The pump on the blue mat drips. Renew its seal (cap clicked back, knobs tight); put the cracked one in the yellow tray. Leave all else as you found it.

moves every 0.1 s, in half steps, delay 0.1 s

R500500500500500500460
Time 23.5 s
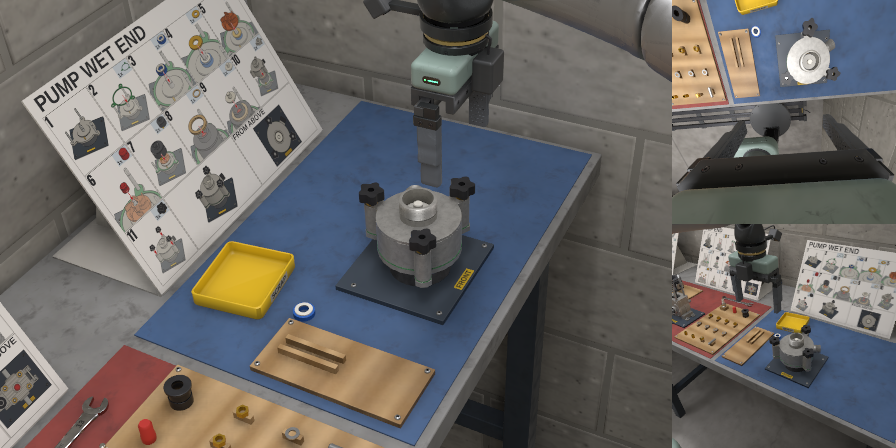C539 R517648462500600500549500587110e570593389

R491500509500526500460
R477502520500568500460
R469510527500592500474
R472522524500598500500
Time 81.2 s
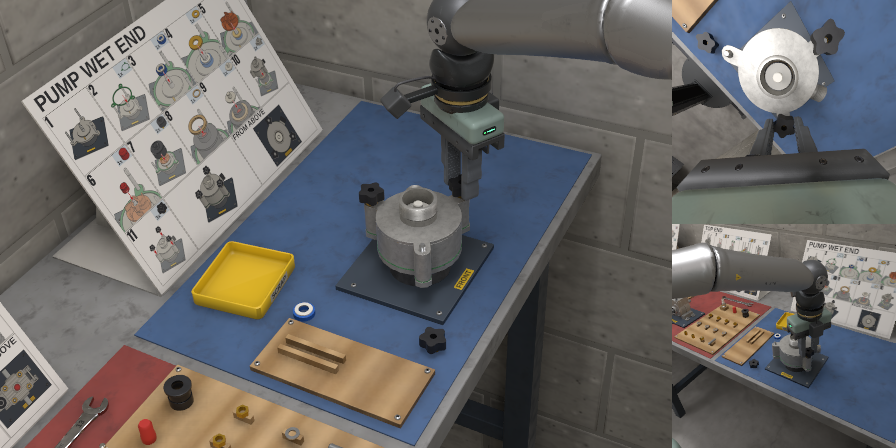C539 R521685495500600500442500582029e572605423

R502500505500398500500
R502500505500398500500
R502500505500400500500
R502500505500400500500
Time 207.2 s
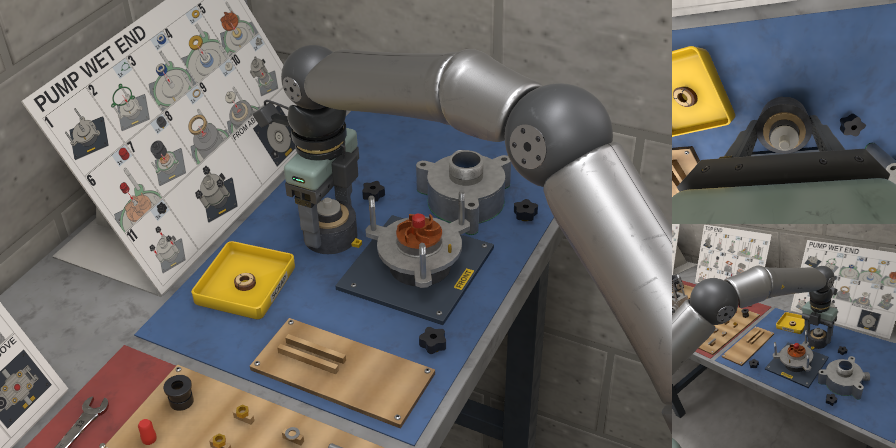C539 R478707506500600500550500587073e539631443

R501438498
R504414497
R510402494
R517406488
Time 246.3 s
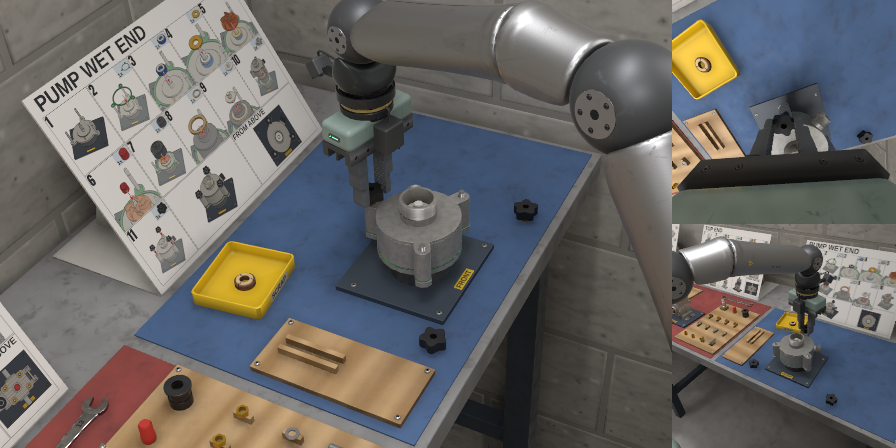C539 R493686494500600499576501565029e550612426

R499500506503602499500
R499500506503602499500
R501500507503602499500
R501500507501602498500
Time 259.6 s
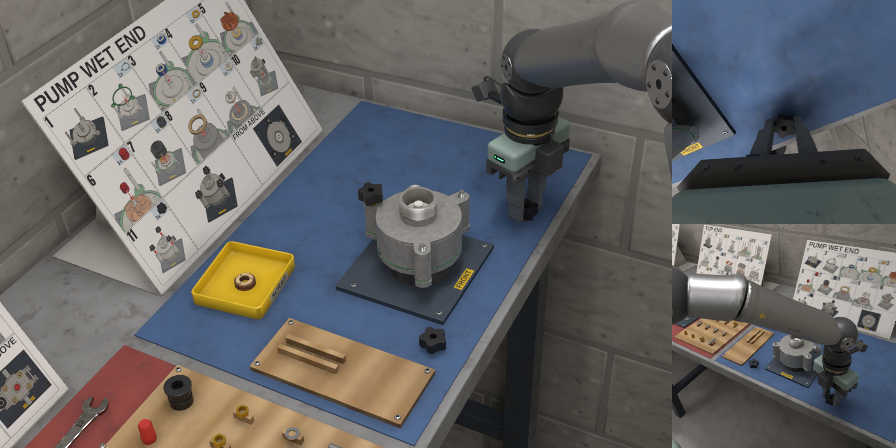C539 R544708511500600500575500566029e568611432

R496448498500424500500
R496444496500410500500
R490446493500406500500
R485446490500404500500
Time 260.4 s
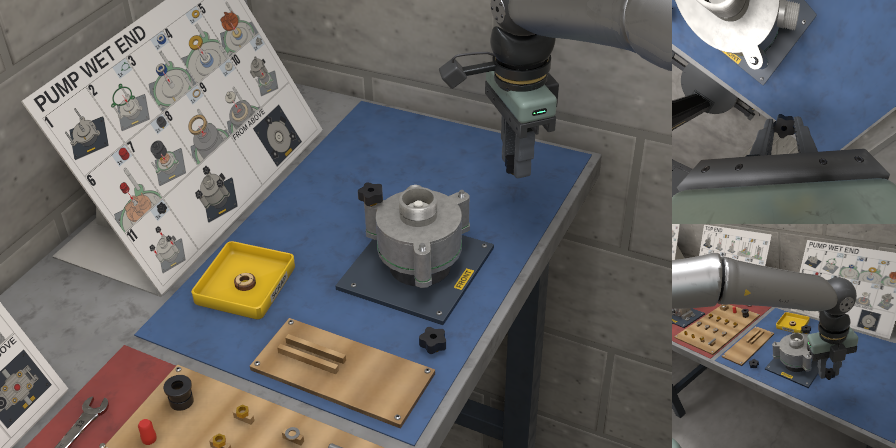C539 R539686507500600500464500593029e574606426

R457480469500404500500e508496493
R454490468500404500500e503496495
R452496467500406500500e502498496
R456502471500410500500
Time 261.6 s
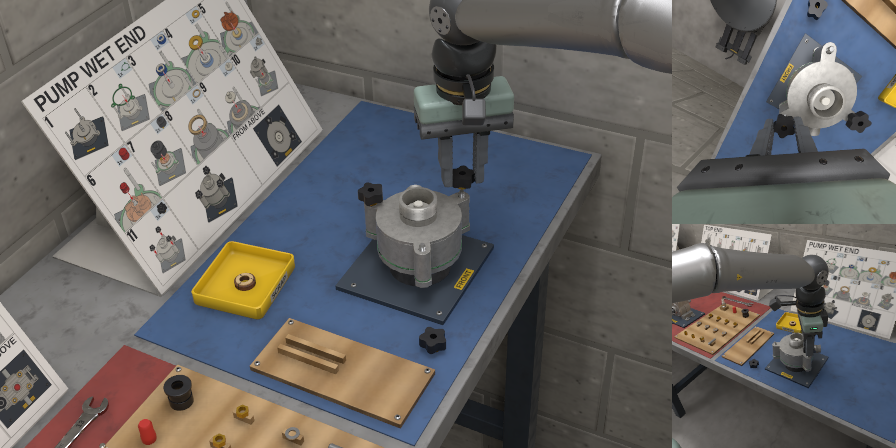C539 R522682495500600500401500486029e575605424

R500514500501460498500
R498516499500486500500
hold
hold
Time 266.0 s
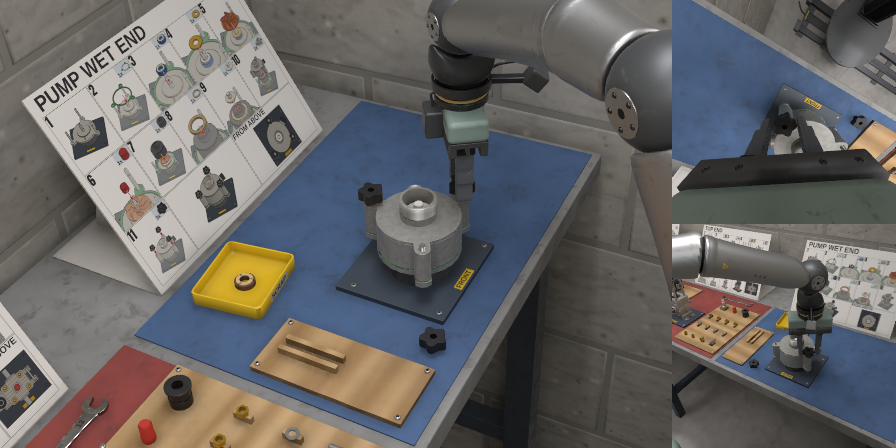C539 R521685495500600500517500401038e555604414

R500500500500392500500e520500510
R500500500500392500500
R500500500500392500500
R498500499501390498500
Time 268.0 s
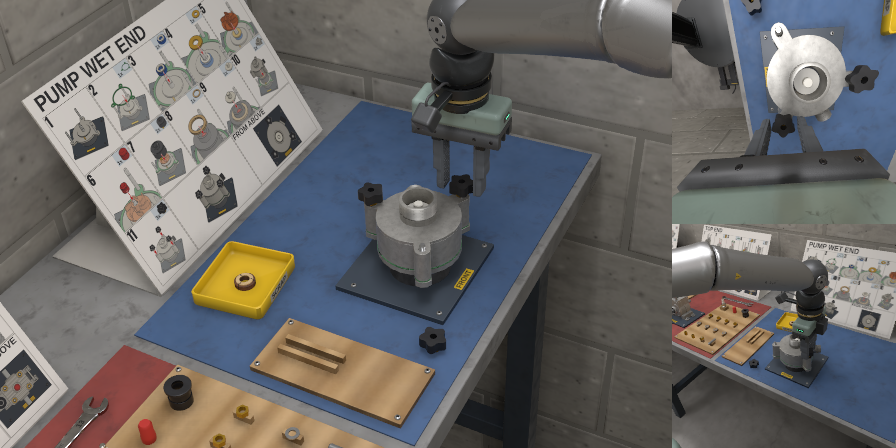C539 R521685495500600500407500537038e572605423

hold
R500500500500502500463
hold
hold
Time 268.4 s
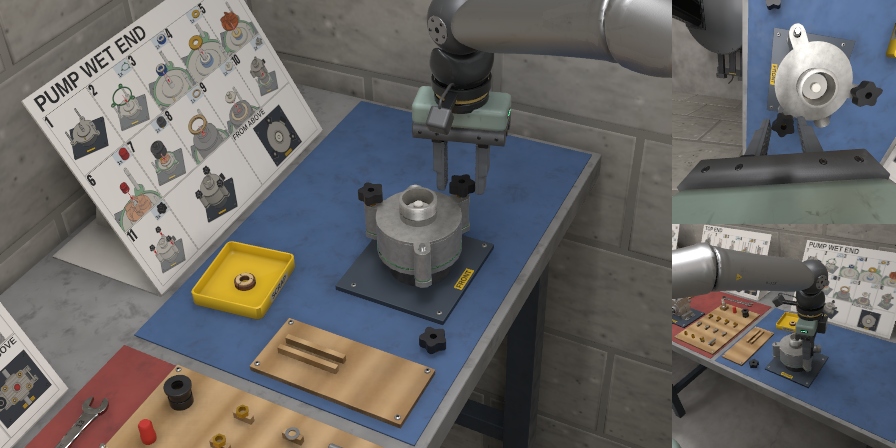C539 R521685495500600500404500528032e572605423

hold
R499500502500508500500
R499500502500546500500
R499500502500588500500
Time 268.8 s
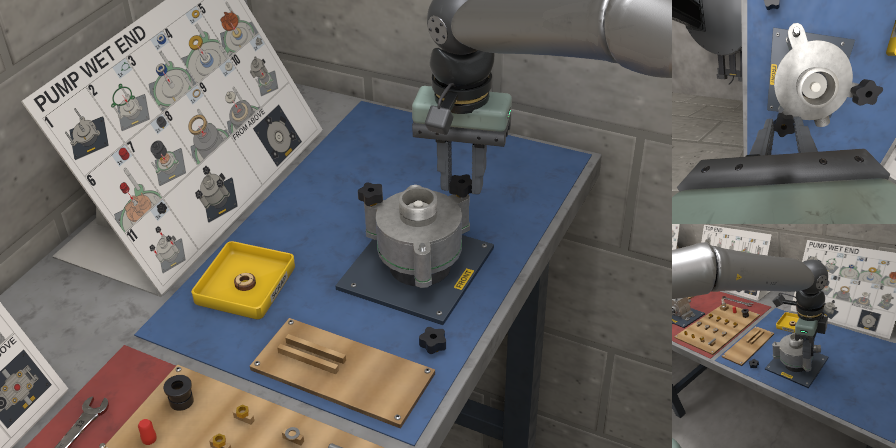C539 R521685495500600500405500531029e572605423

R499500502500606500500
R499500502500608500500e488498492
R497500501500610500500
R497500501502610501500
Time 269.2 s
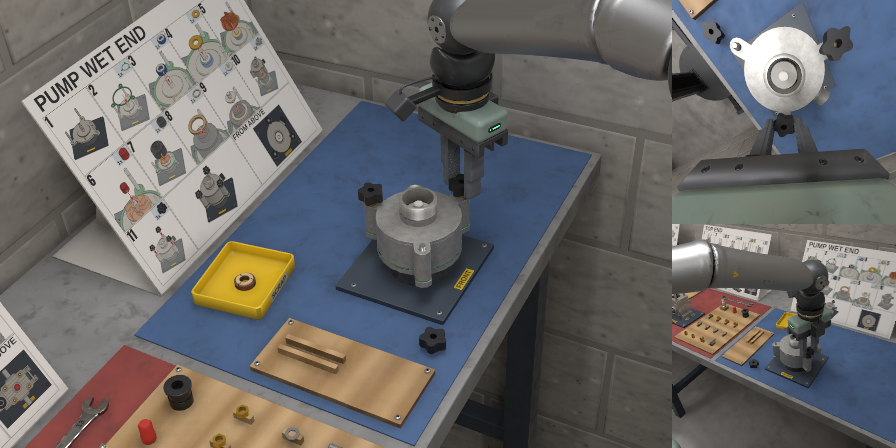C539 R522685495500600500450500587029e569604422

R499500502502610501500
R499500502500610500500
R499500502500610500500
R498500504502610501500
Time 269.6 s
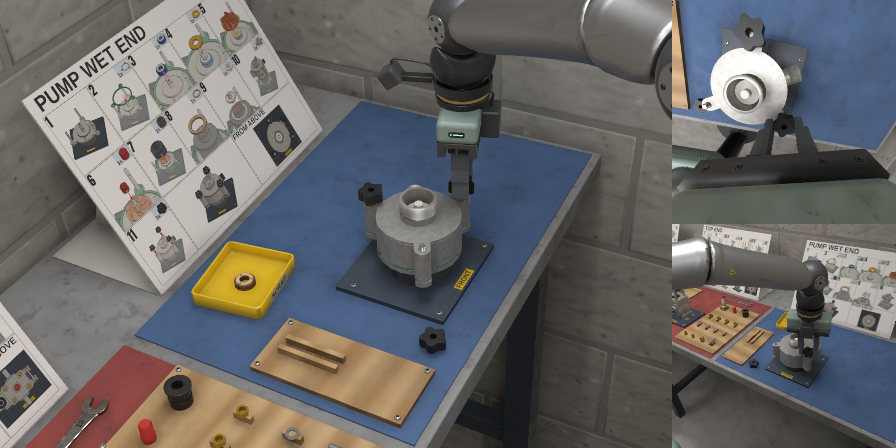C539 R522685495500600500531500595029e565604420

R498500504500610500500
R498500504500610500500
R498500504503610499500
R498500504503610499500e491500495
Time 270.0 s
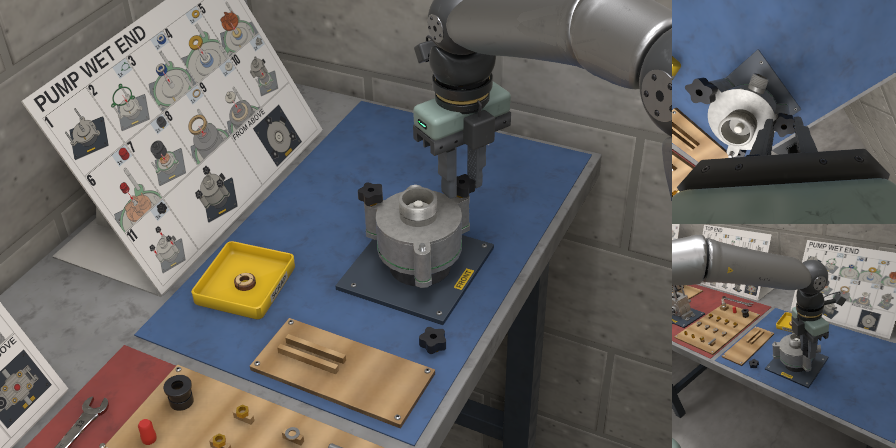C539 R521685495500600499591500540029e562603418

R498500504500610500500
R498500504500610500500
R500500504503610499500
R501500503501610498500
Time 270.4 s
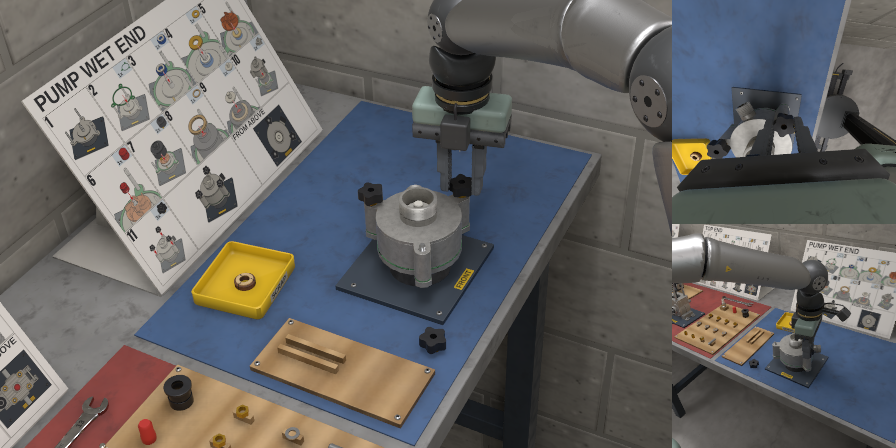C539 R521685495500600500591500459029e559603417

R501500503500610500500
R501500503501610498500
R501500503501610498500
R501500503500610500500
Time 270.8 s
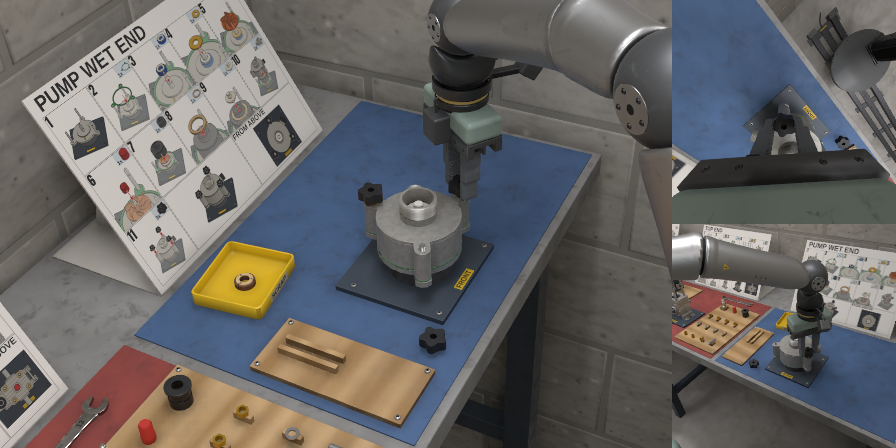C539 R521685495500600500531500405029e556603415

R501500503500610500500
R501500503501610498500
R499500502500608500500
R499500502500602500500e491502495
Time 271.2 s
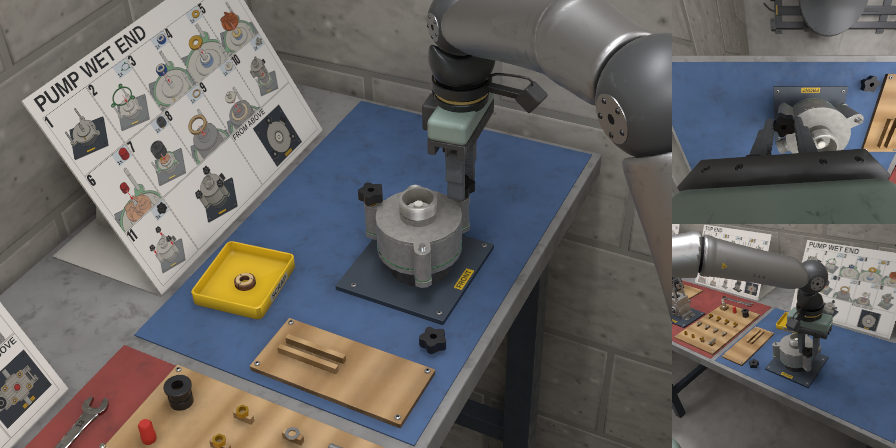C539 R521685495500600500450500414029e552604413

R499500502500564500500
hold
hold
hold
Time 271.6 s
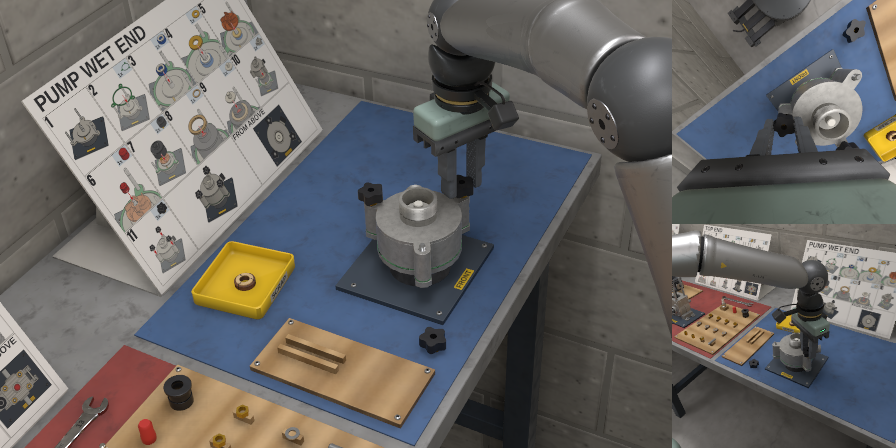C539 R521685495500600500415500447029e551604413

R500500500
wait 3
R500500500500500500510
R500500500500500500509
hold
hold
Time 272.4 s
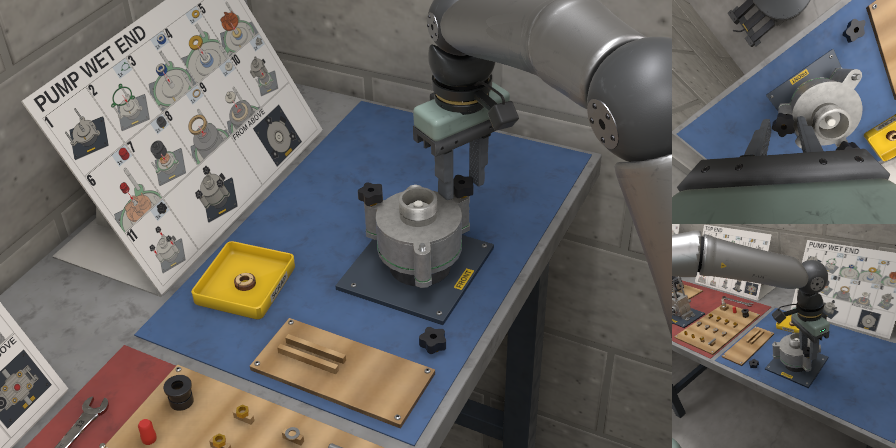C539 R521685495500600500415500447038e551604413

R500500500500484500500
R500500500500440500500
R500500500500404500500
R501500503500394500500
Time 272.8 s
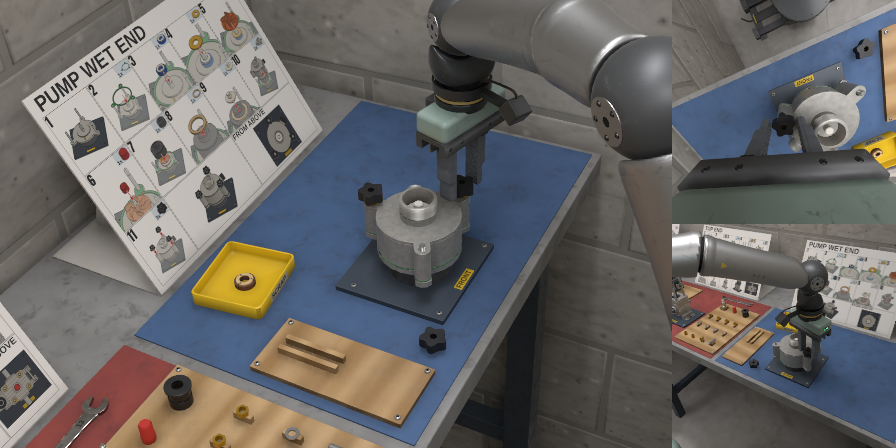C539 R521685495500600500435500424038e552604413

R499500502500392500500
R500500500500392500500
R501500498500392500500
R500500500500390500500
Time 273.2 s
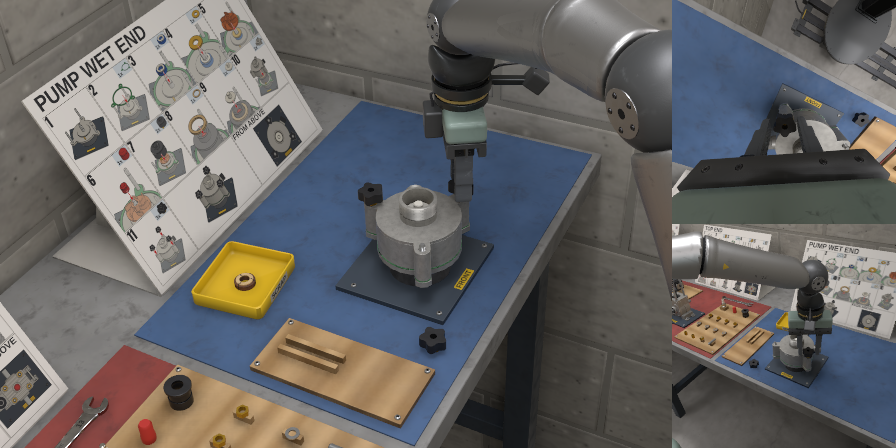C539 R521685495500600500512500401038e555604414

R500500500500390500500
R500500500500392500500
R500500500500392500500
R500500500500392500500
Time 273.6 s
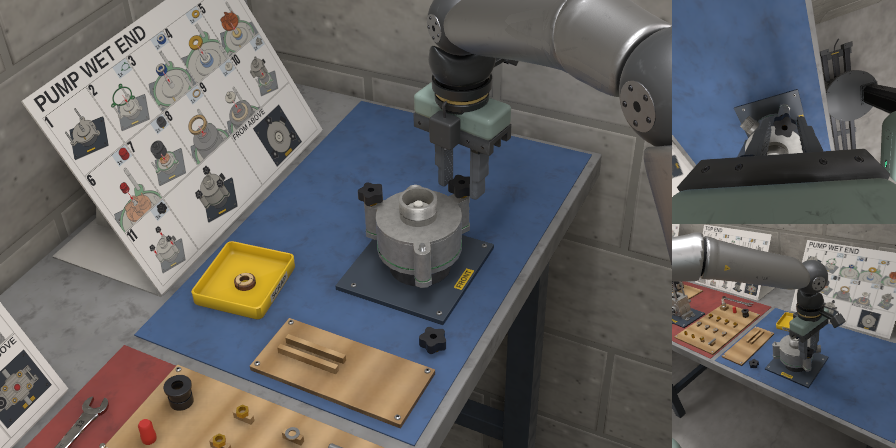C539 R521685495500600500582500443038e558603416

R500500500500392500500e520500510
R500500500500392500500
R502500501500392500500
R500500500500392500500
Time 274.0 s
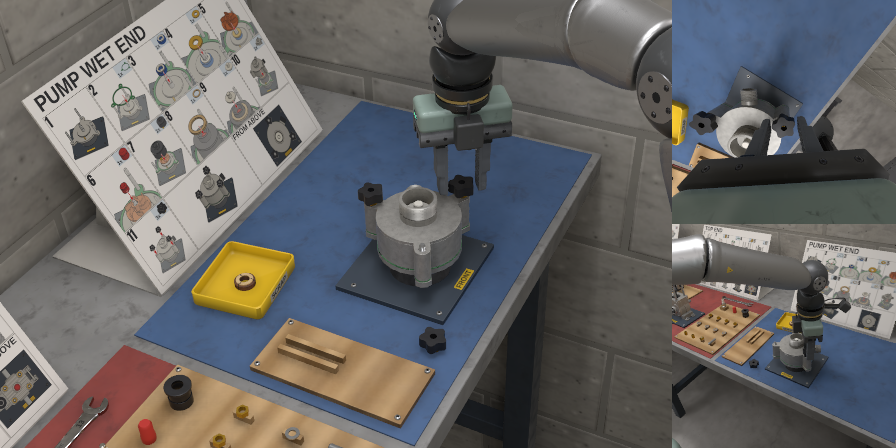C539 R521685495500600500597500523038e562603417

R500500500501392498500
R500500500501390498500
R500500500500390500500
R500500500498392499500
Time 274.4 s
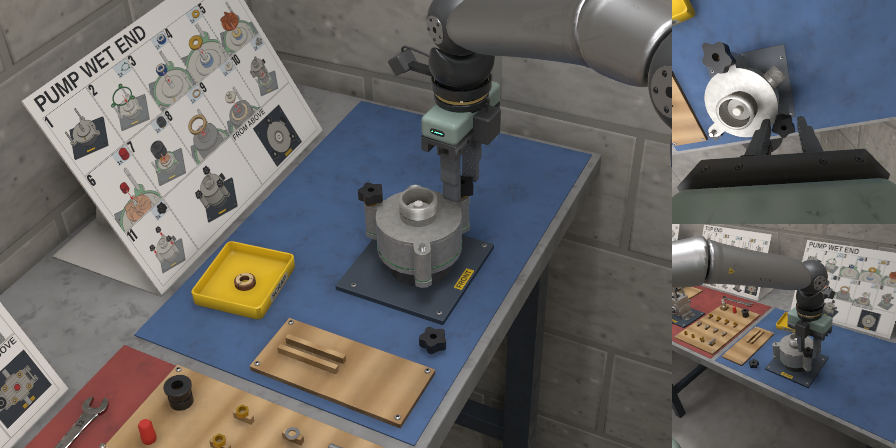C539 R521685495500600501548499588038e564604419

R500500500500392500500
R500500500500392500500
R500500500500392500500e521504513
R500500500500392500500
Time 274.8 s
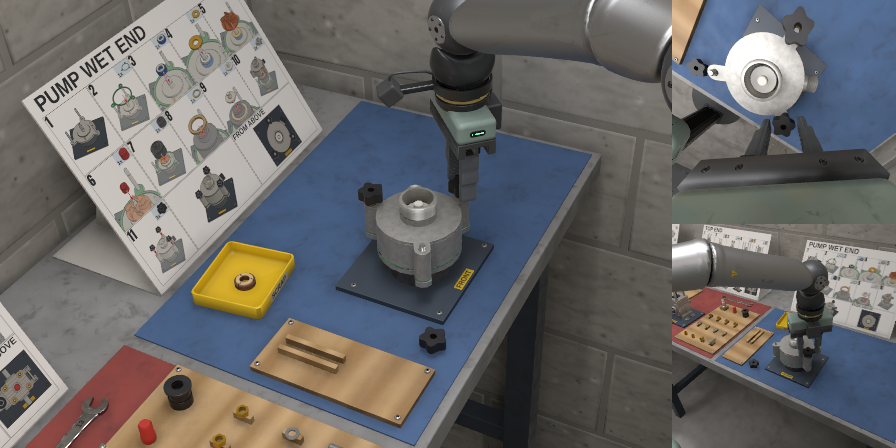C539 R521685495500600500467500594038e567604421

R502500501500410500500
R498500499500452500500
R500502500500486500500
hold
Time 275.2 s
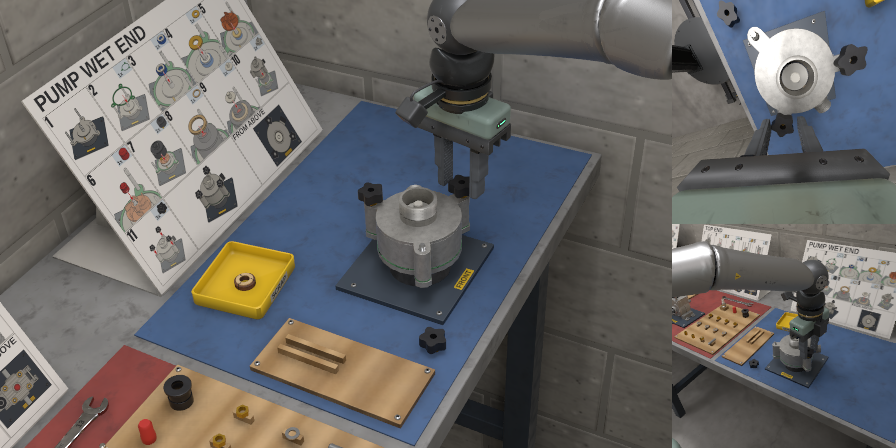C539 R521685495500600500424500565038e571605423

R500500500500500500463
hold
hold
hold
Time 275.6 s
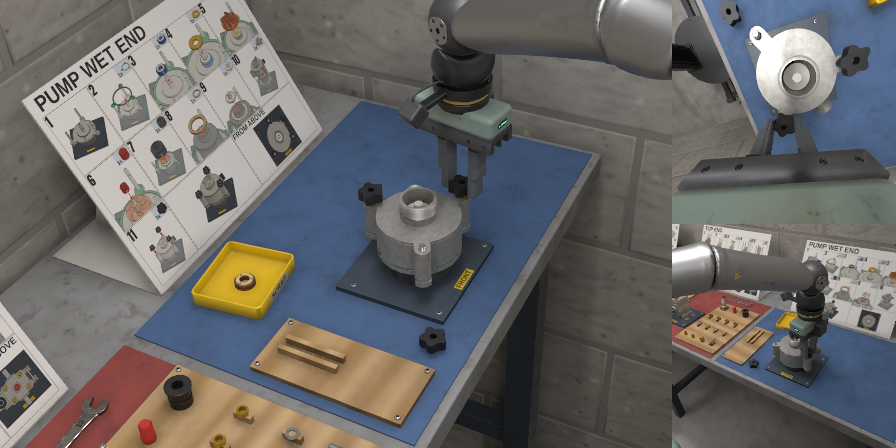C539 R522685495500600500424500564029e571605423

R497500501500518500500
R497500501500556500500
R497500501500588500500
R497500501500600500500
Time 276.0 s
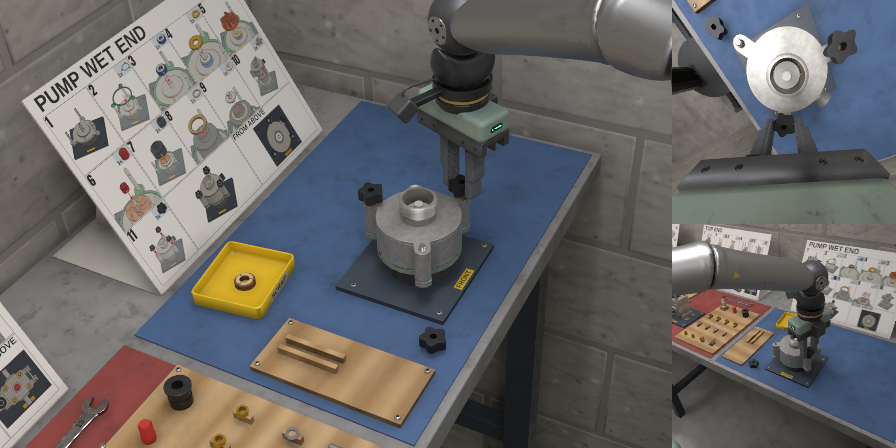C539 R522685495500600500445500583029e570605422

R497500501500602500500
R497500501500602500500
R497500501500602500500
R498500504502602501500
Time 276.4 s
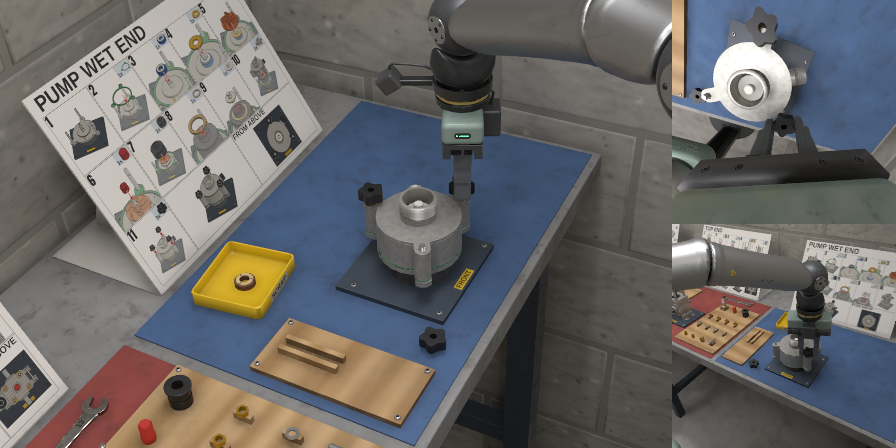C539 R522685495500600500518500598029e566604420

R498500504502602501500
R498500504500602500500
R498500504500602500500e491500495
R498500504502604501500
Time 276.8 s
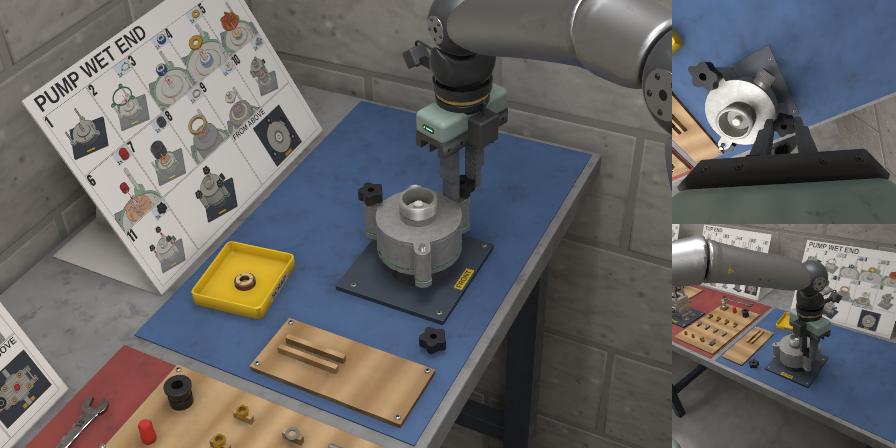C539 R522686495500600500582500557029e563604418

R498500504502604501500
R498500504500602500500
R498500504500602500500
R500500504503602499500
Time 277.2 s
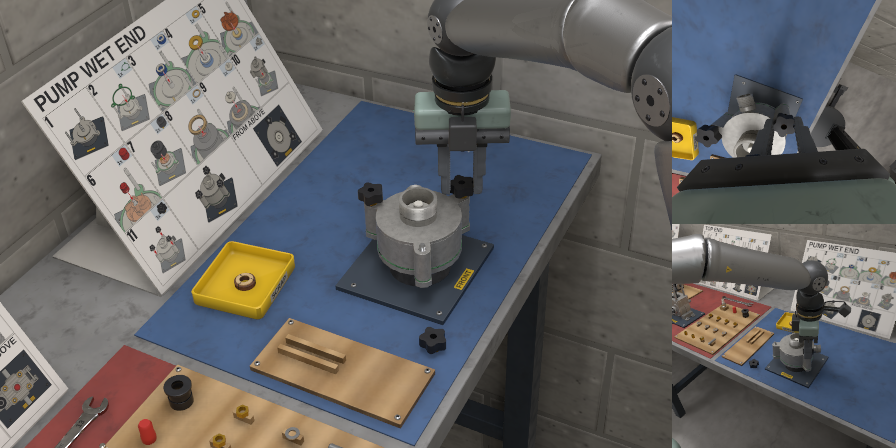C539 R521686495500600500599500483029e560603417

R500500504501602498500
R500500504500602500500
R500500504500602500500
R501500503501602498500
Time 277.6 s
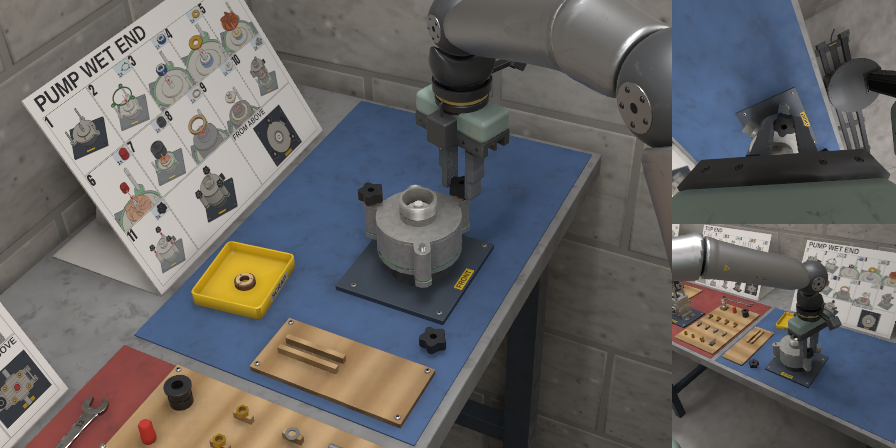C539 R521686495500600500559500419029e557604416

R501500503501602498500e491500495
R501500503500602500500
R501500503500602500500
R501500503500602500500
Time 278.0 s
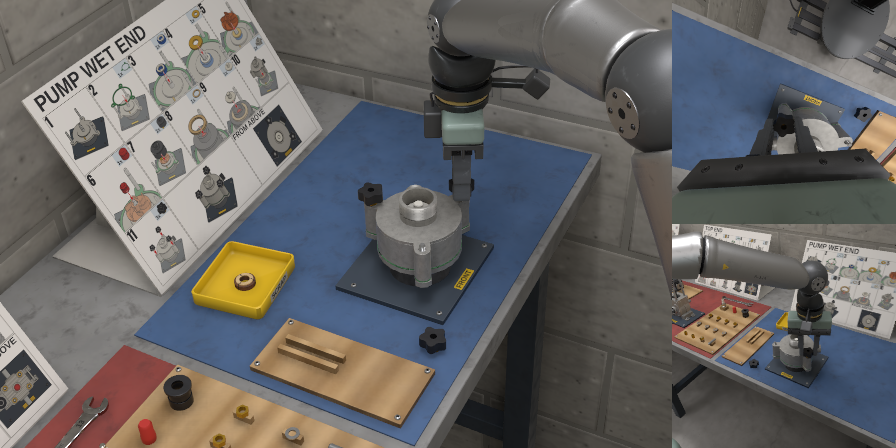C539 R521686495500600500485500401029e555604414

R501500503500602500500
R501500503500602500500
R500500500500584500500
R500500500500546500500
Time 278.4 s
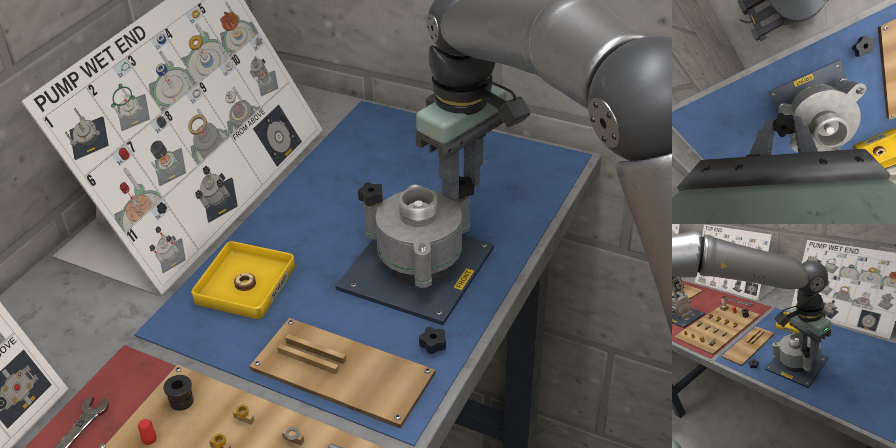C539 R521686495500600500421500439029e551604413

hold
hold
R500500500500500500510
R500500500500500500509
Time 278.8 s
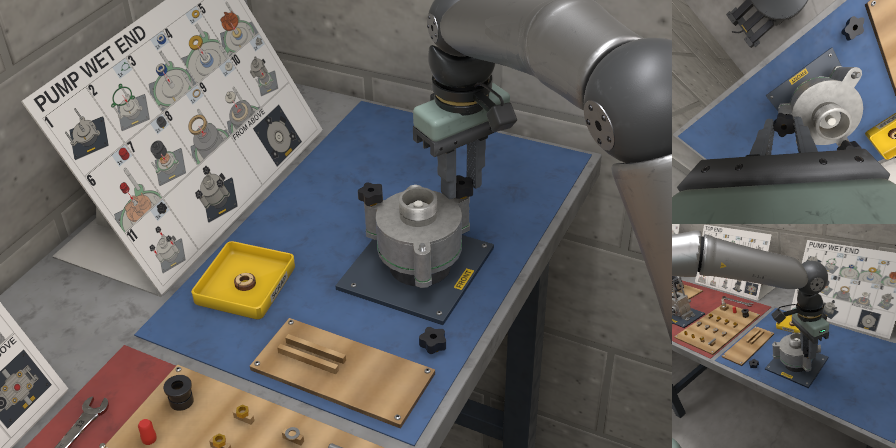C539 R521686495500600500414500449029e550604412

R500500500500496500500
R502500501500462500500
R502498501500418500500
R500498500500396500500
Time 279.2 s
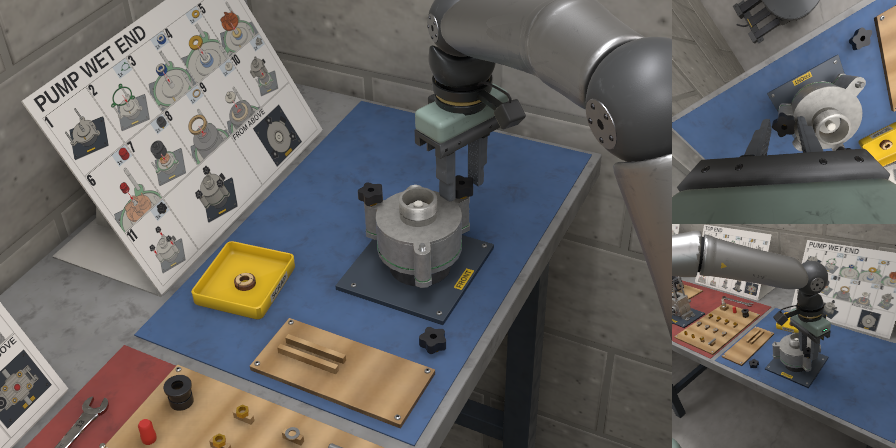C539 R522686495500600500426500432038e551604413

R498500499500392500500
R500502500500392500500
R500500500500392500500e520500510
R500500500500392500500
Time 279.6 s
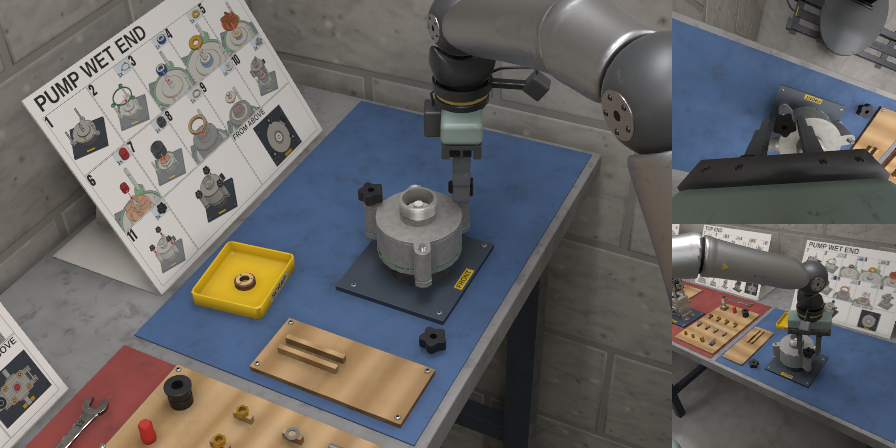C539 R521686495500600500500500400038e554604414

R500500500500390500500
R500500500500390500500
R500500500500392500500
R500500500500392500500
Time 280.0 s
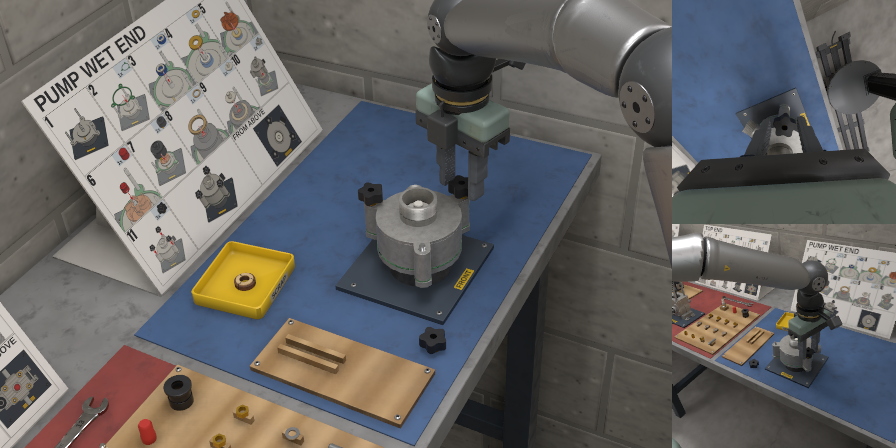C539 R521686495500600500575500434038e558604416

R500500500500392500500
R500500500500392500500
R500500500500392500500
R500500500501392498500
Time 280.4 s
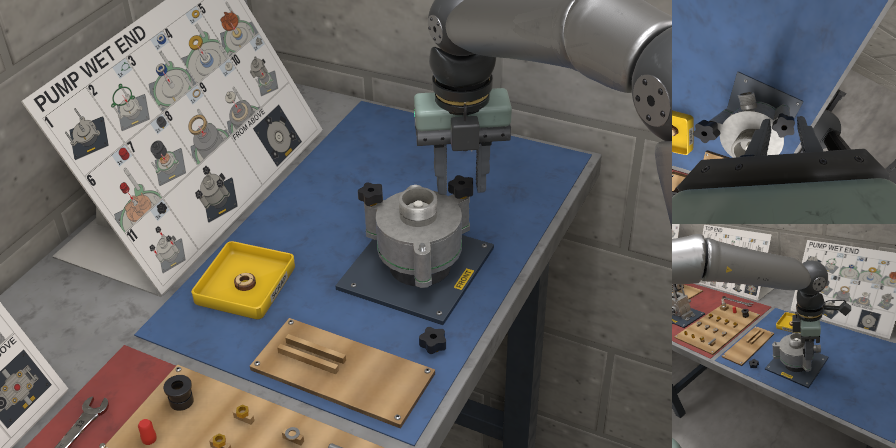C539 R521686495500600500599500511038e561604417

R500500500501392498500e519502512
R500500500500392500500
R502500501498392499500
R498500499498392499500
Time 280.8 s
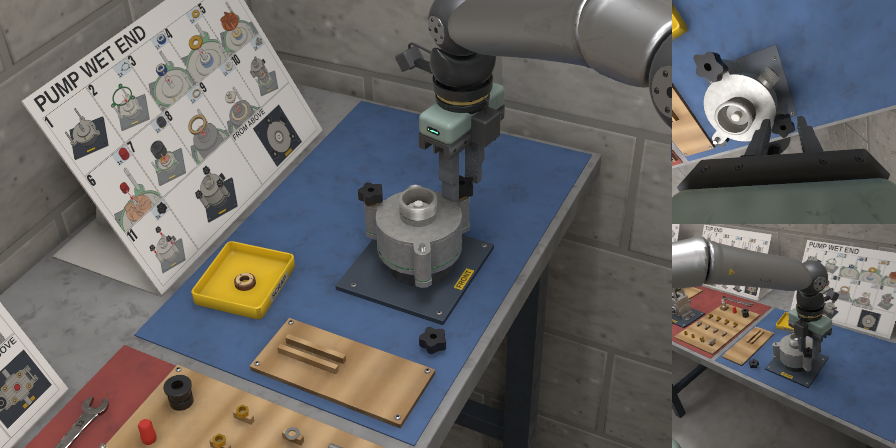C539 R522685495500600500559500581038e564604419

R500502500500392500500
R502500501500390500500
R500500500500392500500
R500500500500392500500
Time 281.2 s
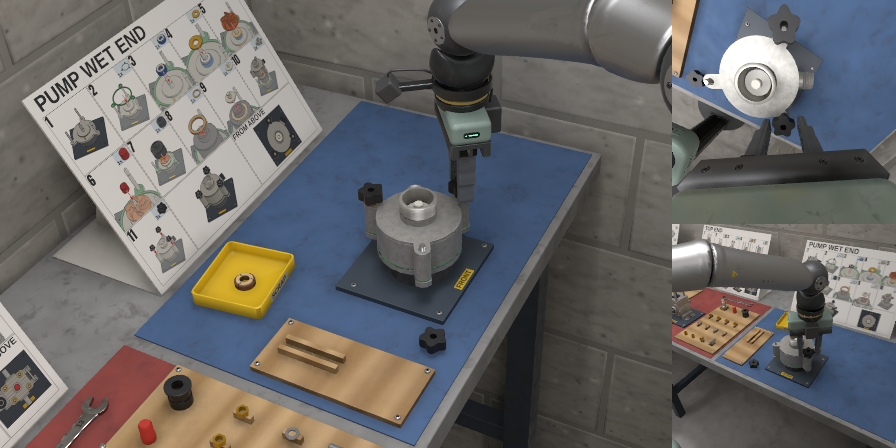C539 R521686495500600500479500598038e567604421

R500500500500394500500
R500500500500428500500
R500500500500474500500
R500500500500496500500
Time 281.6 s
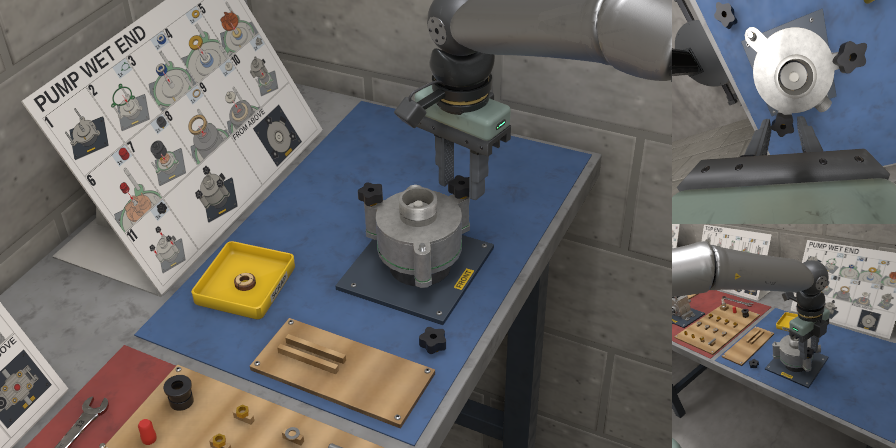C539 R521686495500600500425500566038e570605422

R500500500500500500463
hold
hold
hold
R497500501500504500500
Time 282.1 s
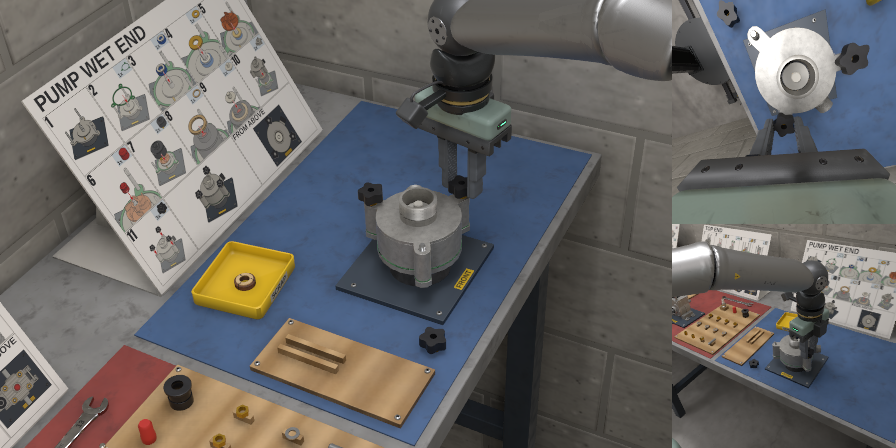C539 R522686495500600500425500566029e570605422

R497500501500536500500
R497500501500576500500
R497500501502596501500
R497500501502600501500
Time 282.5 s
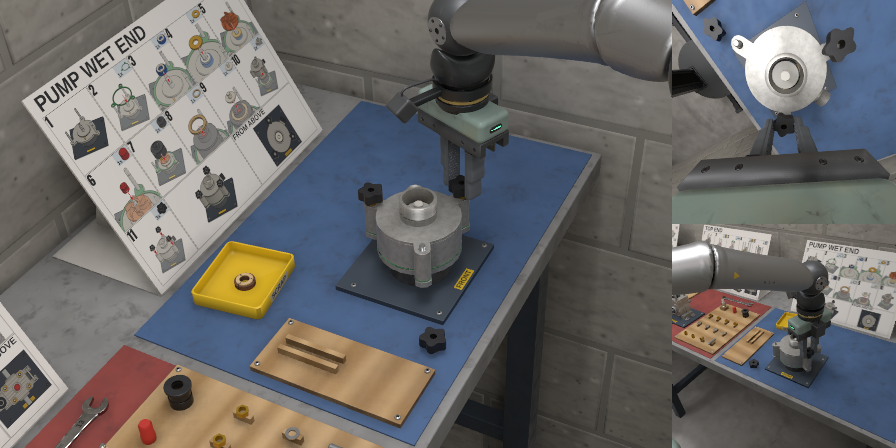C539 R522686495500600500447500585029e569605422

R497500501502602501500e491498495
R497500501502602501500
R496500503502602501500
R496500503502602501500
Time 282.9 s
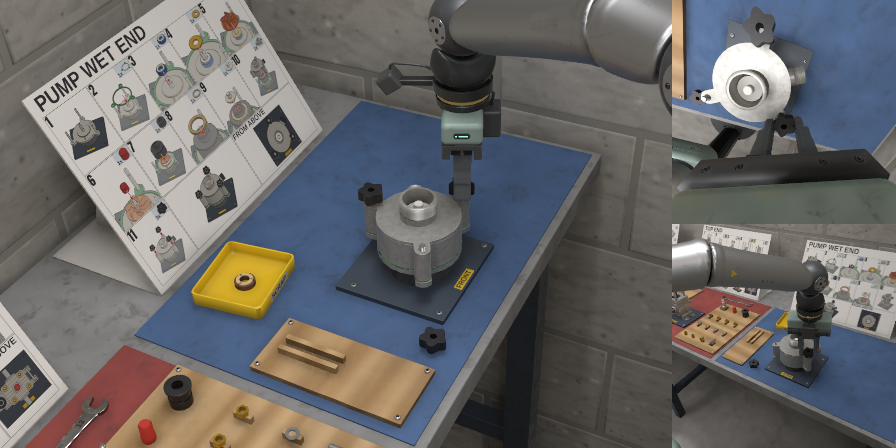C539 R522686495500600500520500598029e566604420

R496500503502602501500
R498500504502602501500
R498500504501602498500
R498500504501602498500
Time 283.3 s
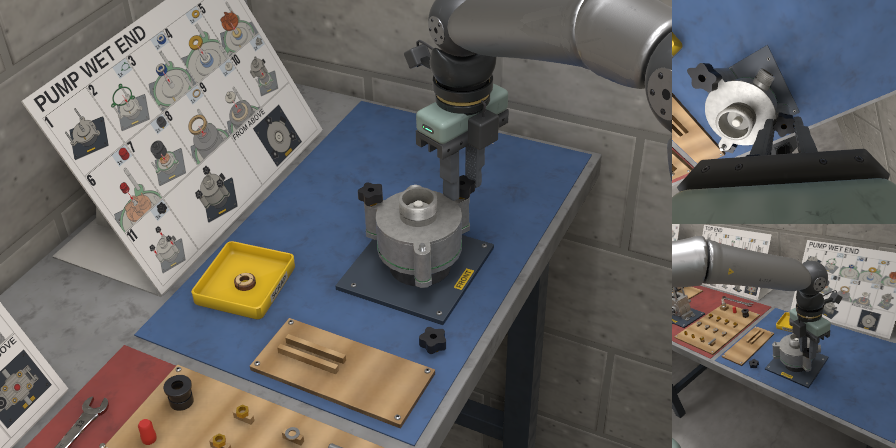C539 R522686495500600500583500556029e563604418

R498500504503602499500
R498500504503602499500
R500500504503602499500
R500500504503602499500
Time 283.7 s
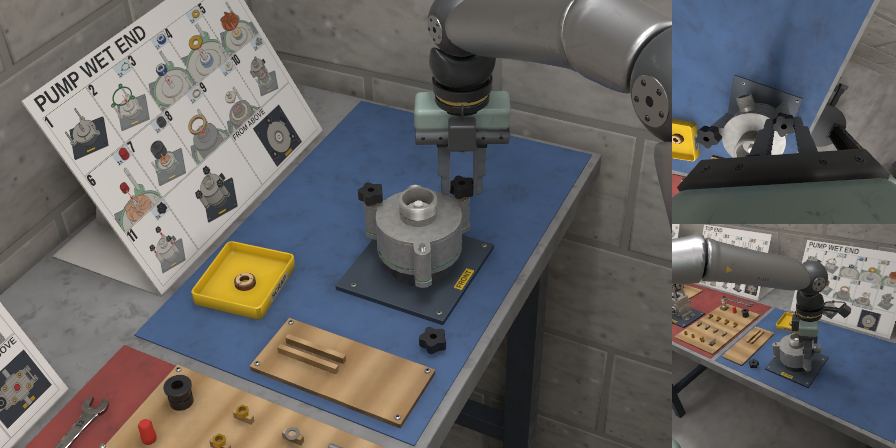C539 R521686495500600499598500482029e560604417

R500500504501602498500
R500500504501602498500
R501500503501602498500e491500495
R501500503501602498500
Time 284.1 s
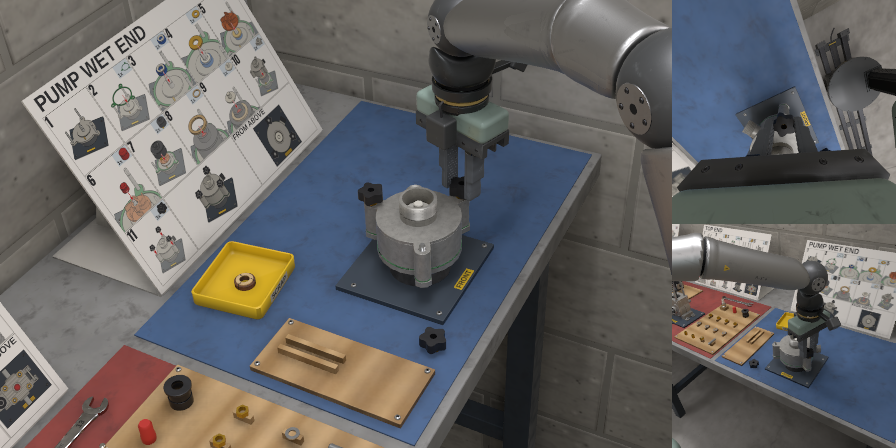C539 R521686495500600500558500418029e557604415

R501500503501602498500
R501500503501602498500
R501500503500602500500
R501500503500600500500
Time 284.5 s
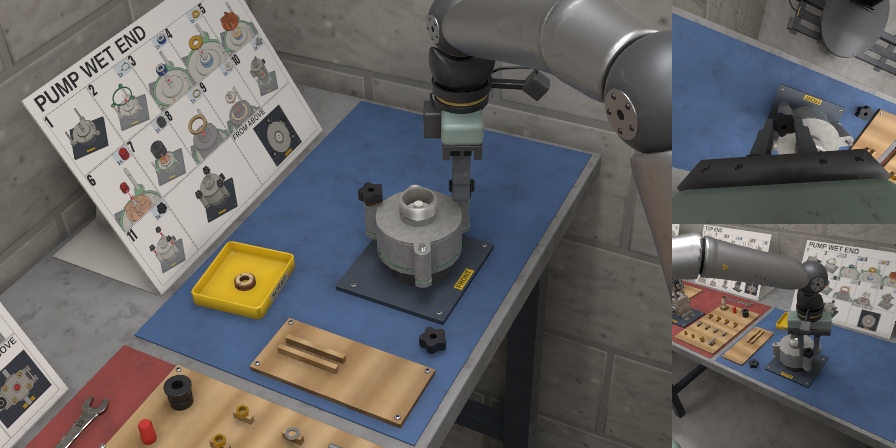C539 R521686495500600500483500401029e554604414

R502500501500600500500
R502500501500598500500
R500500500500566500500
R500500500500526500500
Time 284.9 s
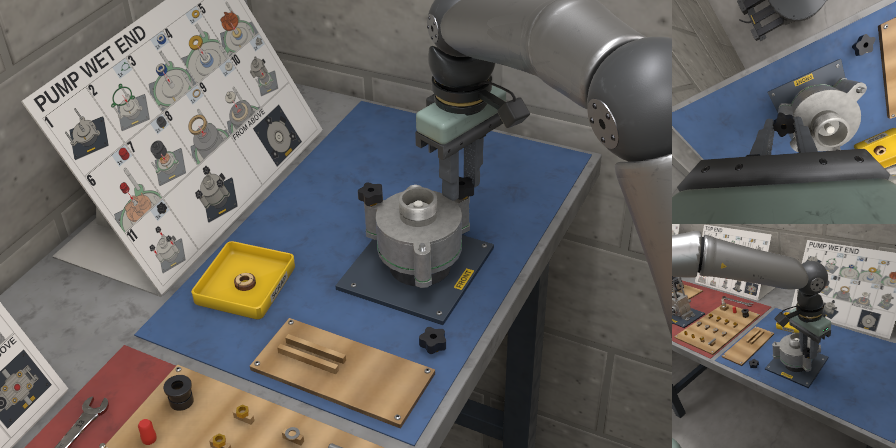C539 R521686495500600500420500441029e551604413

hold
hold
R500500500500498500510
R500500500500498500509
